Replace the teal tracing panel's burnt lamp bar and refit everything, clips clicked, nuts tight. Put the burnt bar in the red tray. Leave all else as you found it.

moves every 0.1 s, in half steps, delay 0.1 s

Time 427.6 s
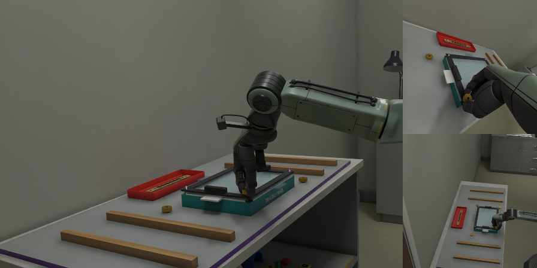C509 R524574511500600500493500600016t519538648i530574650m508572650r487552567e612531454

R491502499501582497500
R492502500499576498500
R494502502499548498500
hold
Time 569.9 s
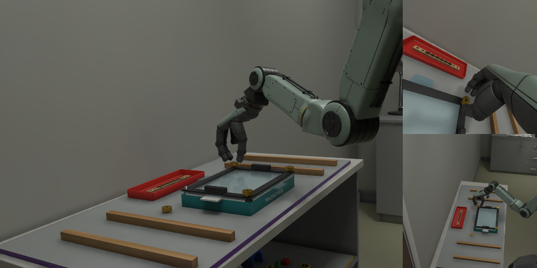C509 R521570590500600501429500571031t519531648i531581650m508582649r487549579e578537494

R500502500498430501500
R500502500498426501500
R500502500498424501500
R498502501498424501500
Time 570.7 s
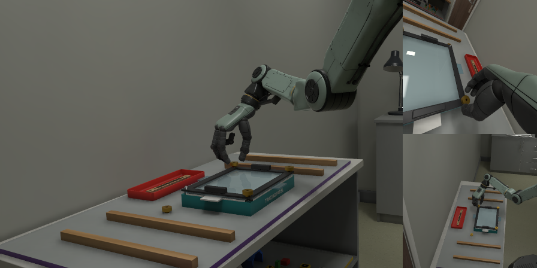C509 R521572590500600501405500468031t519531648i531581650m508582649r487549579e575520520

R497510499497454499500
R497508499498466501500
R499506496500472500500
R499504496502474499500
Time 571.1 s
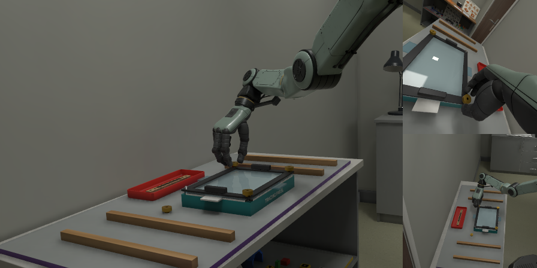C509 R521573591500600500420499440031t519531648i531581650m508581649r487549579e570508530

R499506496499474498500
R499506496499476498500
R499502496500484500500
hold
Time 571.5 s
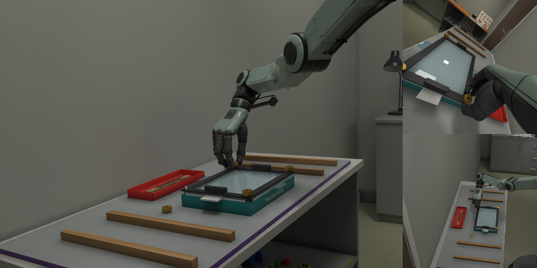C509 R521575590500600500433500426031t519531648i531581650m508582649r487549579e566497537

hold
hold
R498500494500502500500t500502500i500496500m500498500
R498502494500504500500t500504500i500494500m500496500
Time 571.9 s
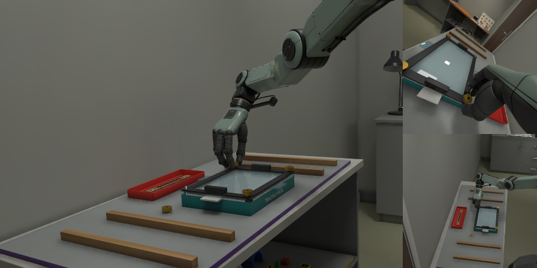C509 R521574591500600500434500425031t519531648i531581650m508581649r487549579e565495538

R501502496500506500500t500504500m500496500
R501502496502506499500t500504500i500494499m500496500
R499502496502510499500t500503500m500496500
R499502496499518498500t500503500i500499500m500496500
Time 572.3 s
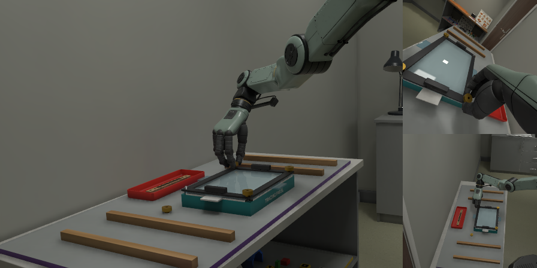C509 R521575591500600500431500428021t519536649i531575650m508576650r487549579e566498536

R499502496499528498500i499498499m500500499
R499502496500538500500t501509497i499495498m500497498r500500498
R498502494501542502500t502514495i499492497m500494497r500500496
R499502496501546502500t502516495i499492498
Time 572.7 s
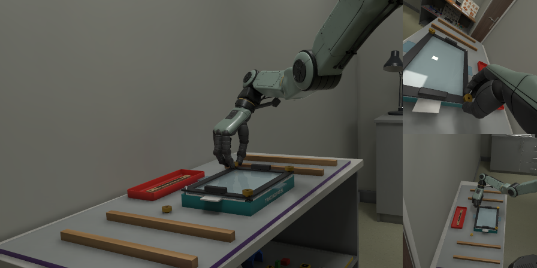C509 R521575590500600500416500447017t519538648i531573649m508575649r487549578e570508530

R497500497500554500500i499492498m499493498r500500497
R497500497500562500500t503515496r500500497
R497502497502570499500i498492498r500500497
R496502495502576499500r500501497
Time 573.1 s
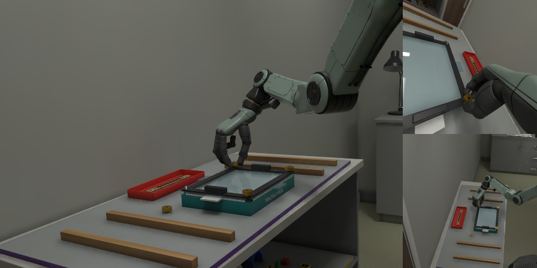C509 R522575590500600499401500487015t518539648i531572650m507573649r487549574e576521518

R496502495500576500500r500501497
R495502497500574500500
R495502497502572499500t504515496r500501497
R495502497502570499500
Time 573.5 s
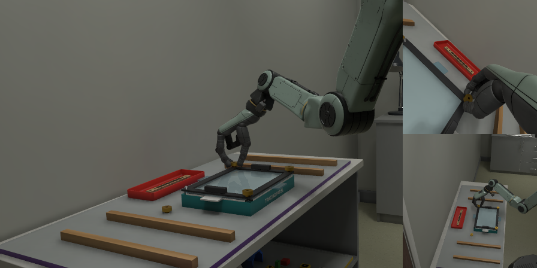C509 R521575590500600499410500544015t518538648i531572650m507573649r487550570e579533503

R495502497502566499500
R495502497501564497500t504516495r500501498
R495502497501562497500
R495502497501562497500
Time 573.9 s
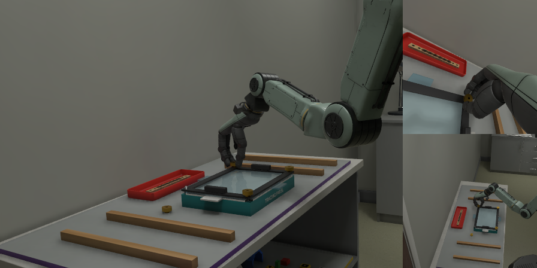C509 R521575590499600500443500582015t518538648i531572650m507573649r487551568e579537492

R495502497499562498500
R495502497499564498500
R494502500501564497500
R494502500501564497500
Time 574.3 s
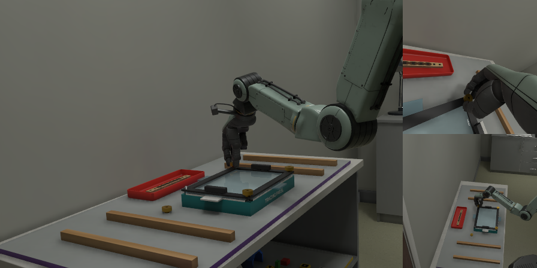C509 R521575590499600500488500599015t518539648i531572650m507573649r487551567e575538489

R496502499499568498500
R496502499499572496500
R494502500499574496500
R496502499497576499500
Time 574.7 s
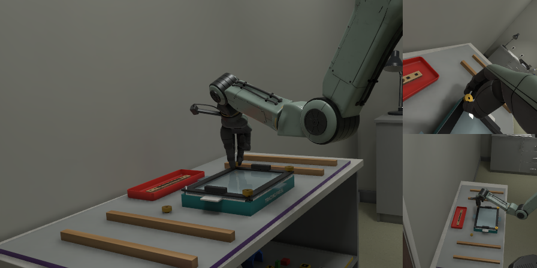C509 R521575590499600501539500592015t518539648i531572650m507573649r487551567e567535492

R496502499497578499500
R496502501497578497500
R496500501499574496500
R496500499499566496500
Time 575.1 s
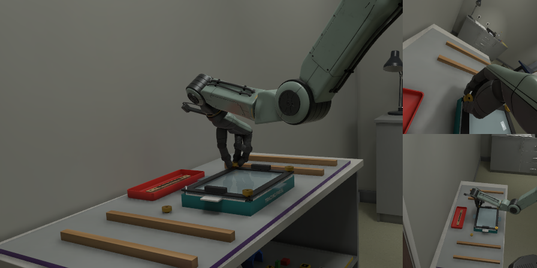C509 R521575590499600501584500555015t518539648i531572650m507573649r487551567e555525502

R497500499497552499500t505515496i498491497
R497500499497526499500
R497500499497506499500
hold
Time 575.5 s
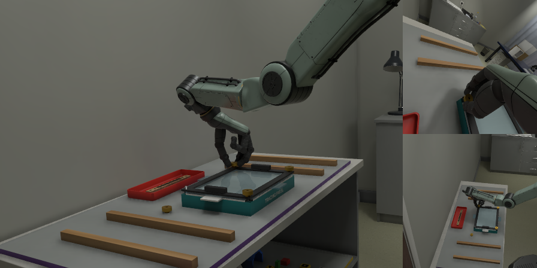C509 R521575590500600501596500527015t518539648i530572650m507573649r487551567e547514511

Rt505513496i499492497m501496498
Rt504510497i499493498m501498499
Rt503508498i499495498
Rt501503500i499498500m500499500
R498500501500498500500t499500500i499500500m499500500
R498500501500496500500
